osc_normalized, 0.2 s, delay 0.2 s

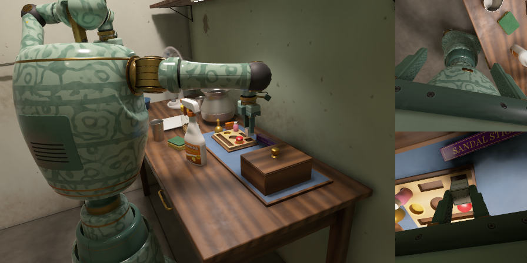R 450 -474 86, 0 0 -100, -77 -64 0, 29. L 341 78 389, 0 0 -100, 0 -100 0, 110. Base. Camera -656 -639 560, 86 32 -39, 31 -95 -9

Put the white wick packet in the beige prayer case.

[-0.003, 0.004, -0.009, 0.000, 0.000, 0.000, 0.52, 0.000, 0.000, 0.000, 0.000, 0.000, 0.000, -1.00, 0.000, 0.000, 0.000]
